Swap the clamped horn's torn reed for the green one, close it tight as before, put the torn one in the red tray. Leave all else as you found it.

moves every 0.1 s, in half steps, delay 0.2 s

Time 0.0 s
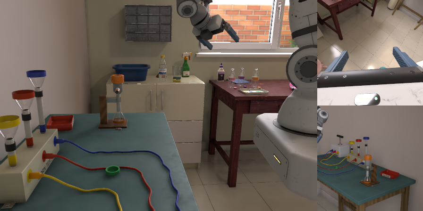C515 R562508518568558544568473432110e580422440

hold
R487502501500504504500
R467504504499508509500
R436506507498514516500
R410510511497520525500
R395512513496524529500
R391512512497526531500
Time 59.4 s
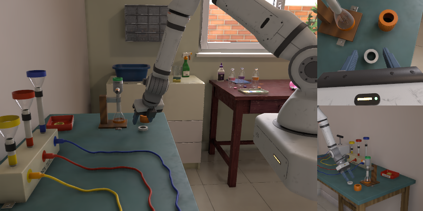C515 R481588516472579555589500545061e532457463

R503512501
R503522501500500500497
R503530501
R500526500500500500497
R500516500
R500506500500500500497
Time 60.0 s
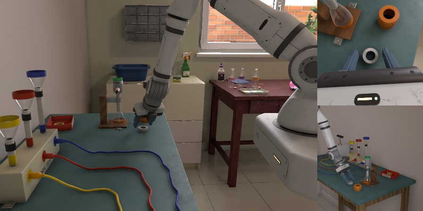C515 R482593516472579555589500545055e530460465

hold
R500498500500500500497
hold
R500500500500500500497
R500500500
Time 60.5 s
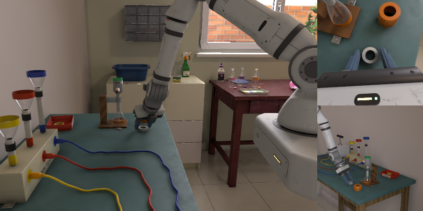C515 R482594516472579555589500545049e529462465

R500500500500500500497
hold
R500498500500500500497
hold
R500500500500500500497
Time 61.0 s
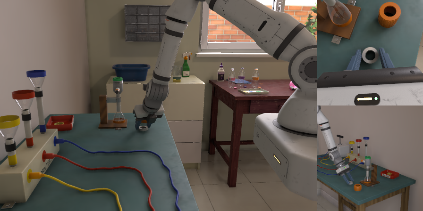C515 R482594516472579555589500545043e529462465

hold
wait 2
R500478500
R500454500
R496422501
R491406504
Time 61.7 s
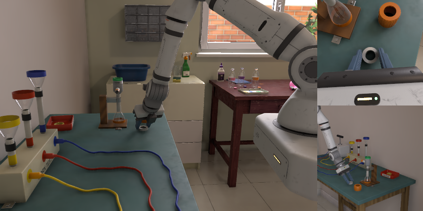C515 R482593516473579555589500545040e530461465

R481392507
R478390509
R474390510501498502500
R470390512
R465392514
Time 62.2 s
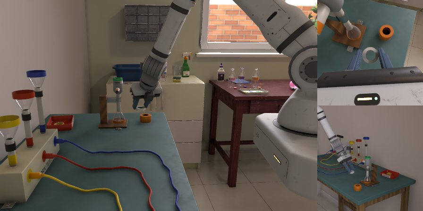C515 R478570517473579555589500545040e540446458

R457396517500498500500
R446410521
R437428525500498500500
R438458524
R450482520
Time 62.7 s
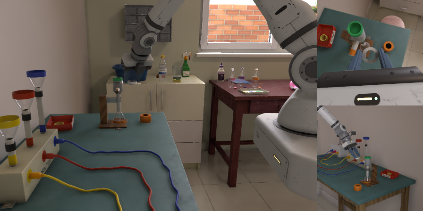C515 R469544521471578555589501546040e548438452

R470496512
hold
hold
hold
hold
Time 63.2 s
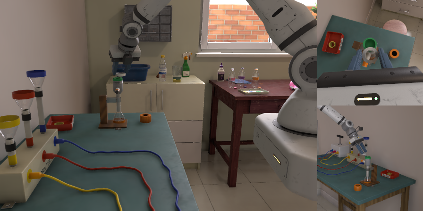C515 R458538525471579554588500547040e544441454

R491502516
R483504532
R481508540
R483508534
R491508521
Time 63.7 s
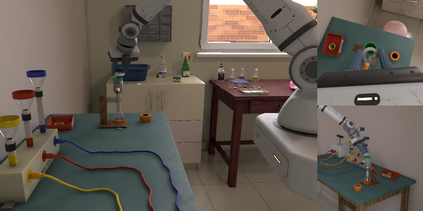C515 R456539528471579554588500547040e543443456

R494510513
R498514505
R498514501
R500510500
hold
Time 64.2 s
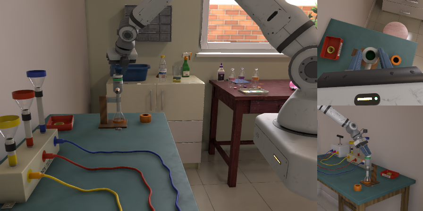C515 R454542533471579554588500547040e540447459

hold
R502502499500500500513
hold
hold
hold
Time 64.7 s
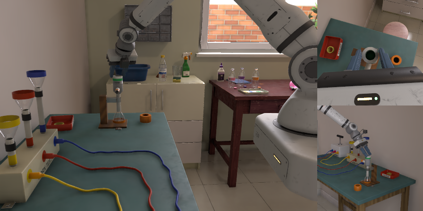C515 R454543532471579555588500547047e540447459

R500498500
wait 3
R503482501
R506468504499500498505
R523466510494500496500
R546480519487500494512
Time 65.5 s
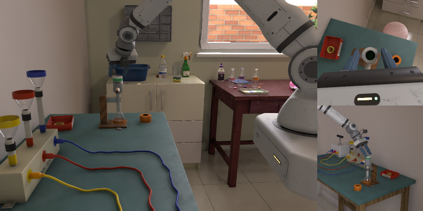C515 R454542532471579554588500547053e540447459

R570492531482500492500
R585500538477500490510
R589522536473500485500
R581546533470500484500
R563572523470498484500
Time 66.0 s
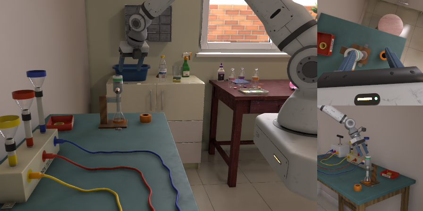C515 R469538539477587543588501547072e547443462

R546590512468498483500
R527600504468500483500
R517604500470500484500
R512598498470500484500
R511592496471500486500
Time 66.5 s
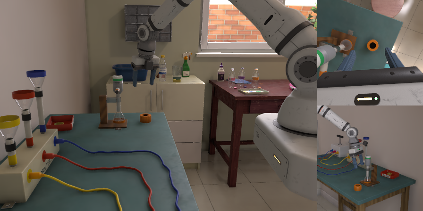C515 R481558543490598518588500547072e546452475

R508590499479500489500
R506588500
R504572499497500499500
R502552499
R500528500500500500500
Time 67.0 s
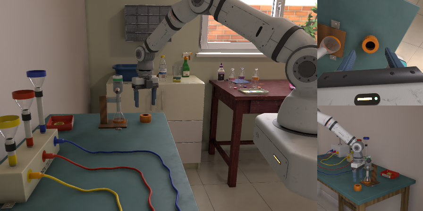C515 R484581543500600500588500548072e539470486

R500510500
hold
hold
hold
R500512500
R500526500500500500495
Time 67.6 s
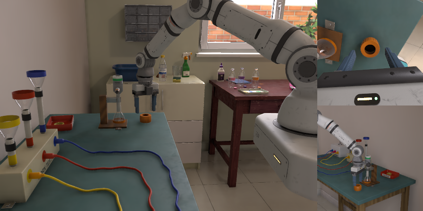C515 R484586543500600500588500548072e538475487

R500536500
R500532500500500500492
R501530497
R500526500
R500516500
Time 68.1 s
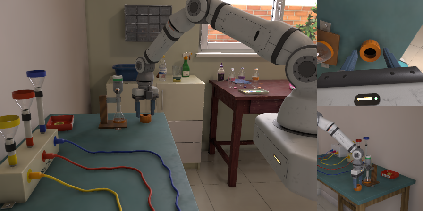C515 R484592543500600500588500548062e537478488

R500506500
hold
R500500500500500500477
hold
hold
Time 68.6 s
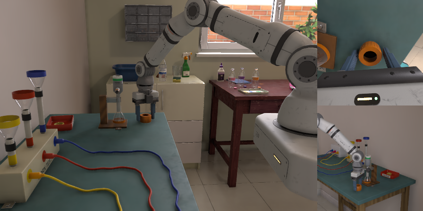C515 R484596543500600500588500548062e536480489

hold
hold
hold
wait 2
R500478500
R500452500
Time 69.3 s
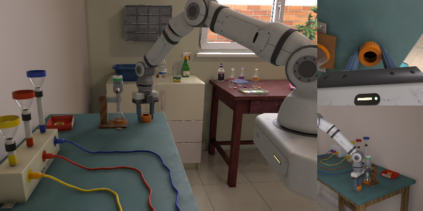C515 R484596543500600500588500548051e536481489

R500420500500498500500
R499402498
R495388498500496500500
R494384496500494500500
R492384497500494500500
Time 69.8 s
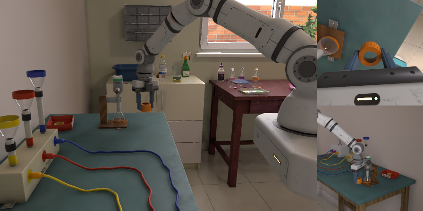C515 R483579543500600500588500548051e538472486

R490386497500494500500
R480388493499492498500
R466394485499490498500
R444410477500488500500
R424430469500486500500
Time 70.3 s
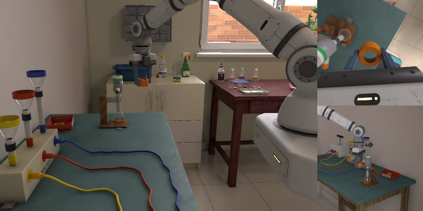C515 R480551541500600500584500554051e543460480

R409456464498486501500
R406476463498486501500
R422494470500490500500
R445500479500492500500
R472502487
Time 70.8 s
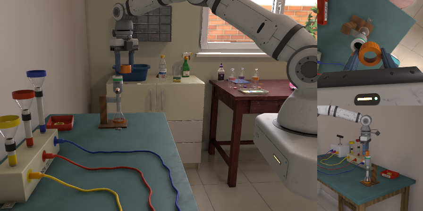C515 R461537533500600500577500563051e534465476

R490500495
hold
hold
hold
R501510502
R500518500
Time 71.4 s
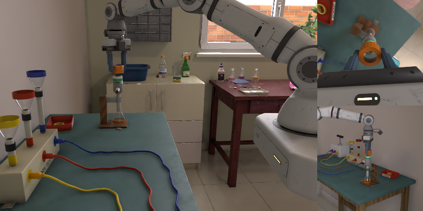C515 R455538530500600500576500565051e530470475

R500524500
R500522500
R502522499
R502522499
R500522500
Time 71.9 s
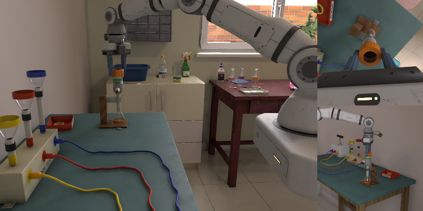C515 R455542531500600500576500565051e529471475

R500520500
R500512500
hold
hold
R501502502500546500500
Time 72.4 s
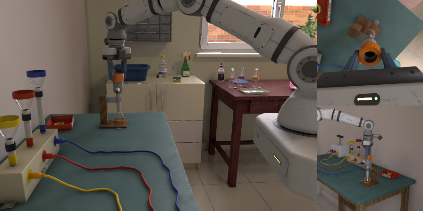C515 R455546530500600500576500565051e529472476

R501502502500594500500
R501502502500620500500
R501502502500622500500
R501502502500622500500
R501502502500622500500
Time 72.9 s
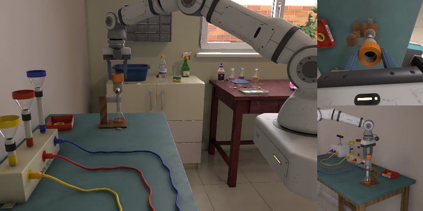C515 R455546530500600499599500511051e529472476

R501502502502624499500
R500502500502624499500
R500502500500622500500
R500502500500622500500
R500502500500622500500
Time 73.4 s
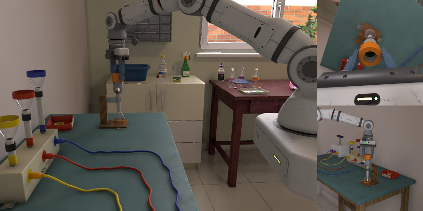C515 R455547530500600500559500419051e529472476

R500502500500624500500
R500502500500624500500
R500502500500622500500
R500502500500622500500
R500502500500622500500
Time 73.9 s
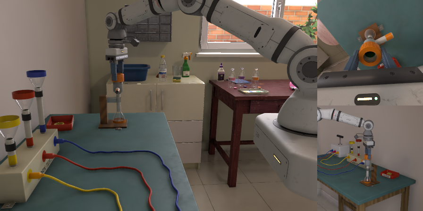C515 R455547530500600500459500409051e529472476

R500502500500624500500
R500502500500622500500
R500502500500622500500
R500502500500622500500
R501502502500622500500
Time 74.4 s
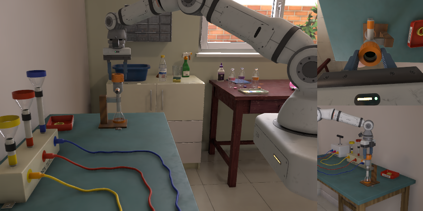C515 R455547530500600500401500490051e529472475

R501502502500620500500
R501502502500620500500
R501502502500622500500
R501502502500622500500
R501502502500622500500
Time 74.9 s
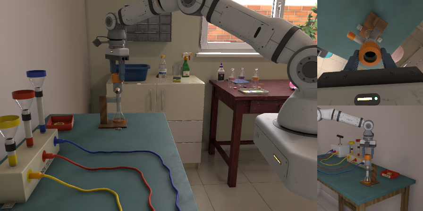C515 R455547530500600500433500574051e529472476

R501502502500622500500
R501502502500614500510
R501502502500574500508
R501502502500532500500
hold
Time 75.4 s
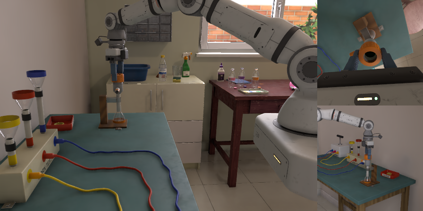C515 R455547530500600500537500593051e529472476

hold
hold
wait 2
R500498500500454500500
R500498500500406500500
R500500500500380500500
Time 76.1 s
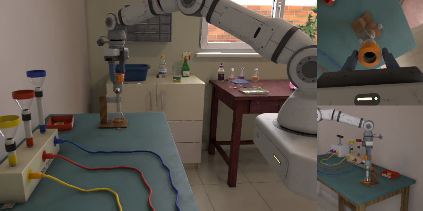C515 R455547531500600500543500591059e529472476

R499500498500380500500
R499500498500380500500
R500498500500378500500
R502500499500378500500
R502498499500378500500
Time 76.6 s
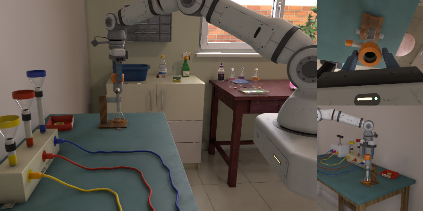C515 R455547530500600500454500589059e529472476

R500500500500378500500
R500500500500378500500
R500500500499380498500
R502498499499380498500
R500500500500378500500
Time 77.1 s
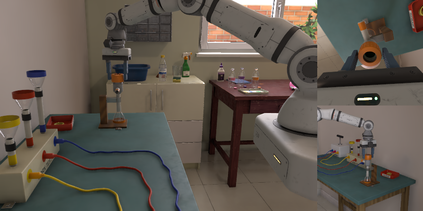C515 R455547530500600500400500504059e529472475

R500500500500378500500
R500498500500378500500
R500498500500380500500
R500500500500380500500
R502500499500378500500
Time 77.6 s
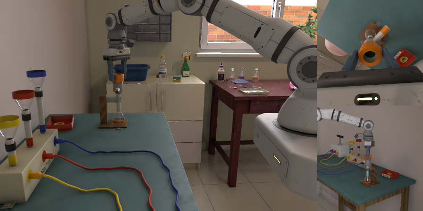C515 R455547530500600500438500422059e529472475

R502500499500378500500
R500498500500378500500
R500498500500380500500
R500500500502378499500
R500500500502378499500
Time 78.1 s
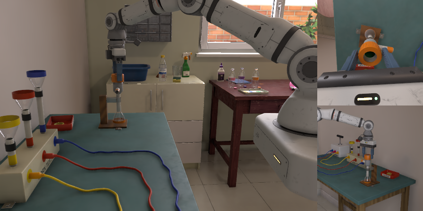C515 R455547530500600500537500407059e529472476

R500498500500378500500
R500498500500380500500
R500498500500380500500
R500498500500378500500
R500500500500386500500
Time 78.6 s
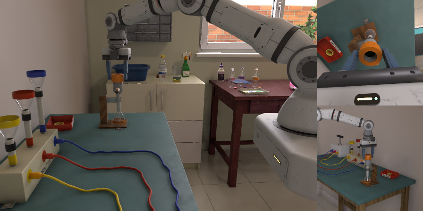C515 R455547530500600500599500485059e529472476

R500500500500426500500
R502500499500468500500
hold
R500500500500500500480
hold
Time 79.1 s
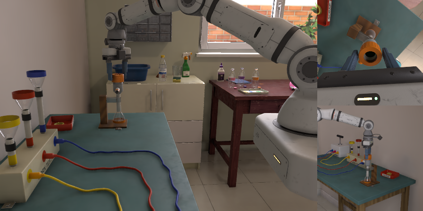C515 R455547530500600500576500565059e529472475

hold
hold
hold
hold
R500500500500546500500
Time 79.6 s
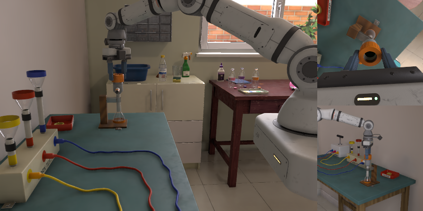C515 R455547530500600500576500565051e529472475

R500500500500594500500
R500500500500620500500
R500500500500620500500
R500500500500620500500
R500500500500622500500
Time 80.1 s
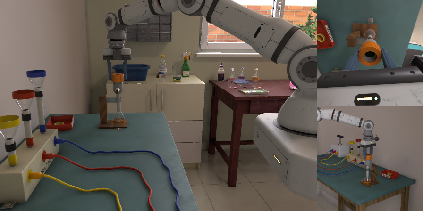C515 R455547530500600500600500510051e529472476

R500500500500622500500
R500500500500622500500
R500500500500622500500
R500500500500622500500
R500500500500620500500
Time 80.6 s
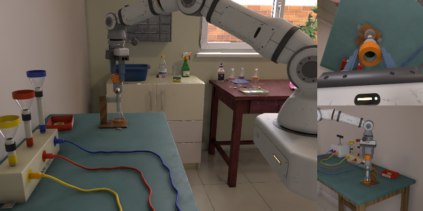C515 R455547530500600500558500419051e529472476

R500500500500620500500
R500500500500622500500
R500500500502622499500
R500500500502622499500
R500500500500622500500
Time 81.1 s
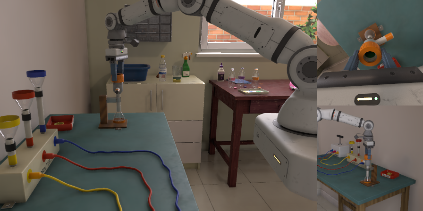C515 R455547530500600499469499405051e529472476

R500500500502622499500
R500500500502620499500
R500500500500620500500
R500500500500622500500
R500500500500622500500
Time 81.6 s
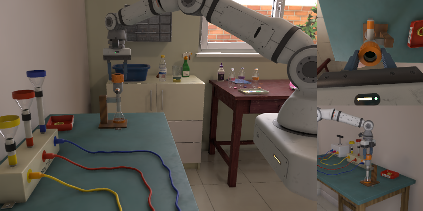C515 R455547530500600500401500489051e529472475

R500500500500622500500
R500500500500622500500
R500500500500622500500
R500500500500620500500
R500500500500620500500
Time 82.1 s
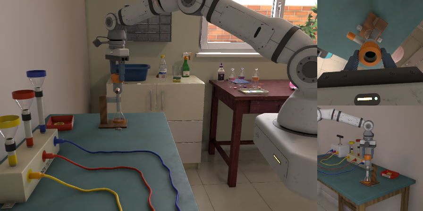C515 R455547530500600500433500574051e529472475

R500500500500622500500
R500500500500614500510
R500500500500576500508
hold
hold
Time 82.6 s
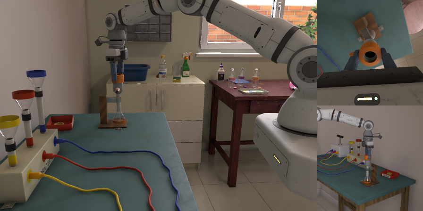C515 R455547530500600500537500593051e529472476

hold
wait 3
R500498500500454500500
R500498500500408500500
R500500500500380500500
R502500499500380500500
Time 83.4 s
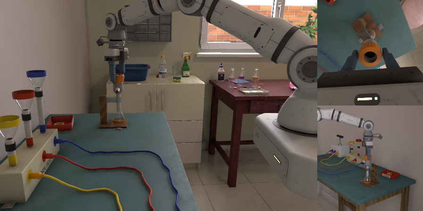C515 R455547530500600500534500594059e529472476

R502500499500378500500
R500498500500378500500
R500500500500378500500
R500500500499380498500
R502500499499380498500
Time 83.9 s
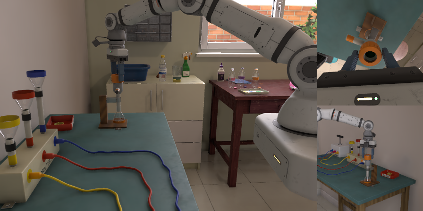C515 R455547530500600500436500577059e529472475

R500500500500378500500
R500498500500378500500
R500498500500378500500
R500500500500380500500
R500500500500380500500
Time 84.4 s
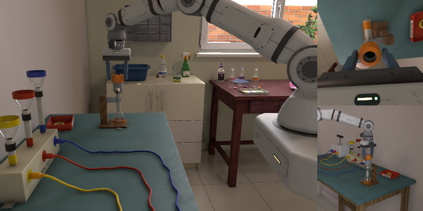C515 R455547530500600500401500483059e529472475

R502498499500378500500
R502498499500378500500
R500500500500378500500
R500502500500380500500
R500500500500378500500
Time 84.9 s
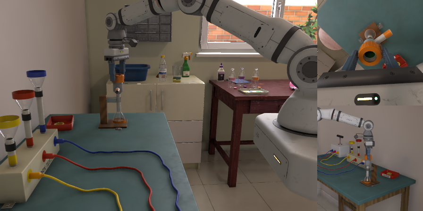C515 R455547530500600500465500406059e529472475

R500500500500378500500
R500498500502378499500
R500500500502380499500
R500498500500380500500
R502500499500378500500
